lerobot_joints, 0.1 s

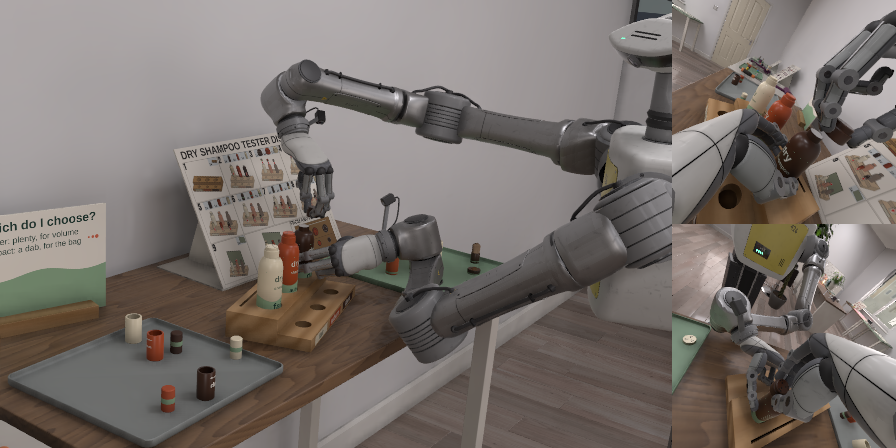R joints 83 40 -58 67 123 -103 -85, 666 -133 1025, -1 0 -100, -74 68 1, 19, tips 16 32 134, 26 68 136, 7 67 134, -11 46 60. L joints 54 -2 -72 77 -23 -112 173, 669 -110 926, 91 -18 -37, -19 -98 0, 38, tips 14 -24 134, 26 -77 135, 7 -78 135, -11 -47 60. Torso joints 681. Base. Camera 213 1503 1497, 23 -93 -28, -96 -26 7
{"right_j1.pos": 83.3, "right_j2.pos": 39.7, "right_j3.pos": -57.6, "right_j4.pos": 67.0, "right_j5.pos": 123.2, "right_j6.pos": -103.4, "right_j7.pos": -85.2, "right_grip.pos": 18, "right_thumb_x.pos": 15.6, "right_thumb_y.pos": 32.3, "right_thumb_z.pos": 134.0, "right_index_x.pos": 25.7, "right_index_y.pos": 68.0, "right_index_z.pos": 135.7, "right_middle_x.pos": 7.0, "right_middle_y.pos": 67.1, "right_middle_z.pos": 134.5, "right_ring_x.pos": -11.1, "right_ring_y.pos": 46.3, "right_ring_z.pos": 60.1, "left_j1.pos": 53.8, "left_j2.pos": -2.5, "left_j3.pos": -71.5, "left_j4.pos": 77.4, "left_j5.pos": -22.7, "left_j6.pos": -111.8, "left_j7.pos": 172.5, "left_grip.pos": 36, "left_thumb_x.pos": 14.2, "left_thumb_y.pos": -23.6, "left_thumb_z.pos": 133.9, "left_index_x.pos": 26.0, "left_index_y.pos": -77.5, "left_index_z.pos": 135.5, "left_middle_x.pos": 7.0, "left_middle_y.pos": -77.9, "left_middle_z.pos": 135.2, "left_ring_x.pos": -11.1, "left_ring_y.pos": -46.9, "left_ring_z.pos": 60.3, "t1.pos": 681.1, "forward.pos": 0.0, "left.pos": 0.0, "turn_left.pos": 0.0}

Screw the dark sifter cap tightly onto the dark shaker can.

{"right_j1.pos": 84.5, "right_j2.pos": 37.2, "right_j3.pos": -57.3, "right_j4.pos": 63.8, "right_j5.pos": 122.4, "right_j6.pos": -103.9, "right_j7.pos": -85.8, "right_grip.pos": 4, "right_thumb_x.pos": 16.6, "right_thumb_y.pos": 48.4, "right_thumb_z.pos": 129.8, "right_index_x.pos": 24.1, "right_index_y.pos": 58.8, "right_index_z.pos": 133.1, "right_middle_x.pos": 6.7, "right_middle_y.pos": 61.5, "right_middle_z.pos": 132.8, "right_ring_x.pos": -11.0, "right_ring_y.pos": 45.8, "right_ring_z.pos": 60.3, "left_j1.pos": 53.9, "left_j2.pos": -2.5, "left_j3.pos": -71.4, "left_j4.pos": 77.5, "left_j5.pos": -22.6, "left_j6.pos": -111.9, "left_j7.pos": 172.4, "left_grip.pos": 22, "left_thumb_x.pos": 15.2, "left_thumb_y.pos": -39.8, "left_thumb_z.pos": 130.6, "left_index_x.pos": 25.1, "left_index_y.pos": -69.6, "left_index_z.pos": 134.0, "left_middle_x.pos": 6.6, "left_middle_y.pos": -69.6, "left_middle_z.pos": 132.9, "left_ring_x.pos": -11.1, "left_ring_y.pos": -46.3, "left_ring_z.pos": 60.2, "t1.pos": 680.2, "forward.pos": -0.1, "left.pos": 0.0, "turn_left.pos": 0.0}
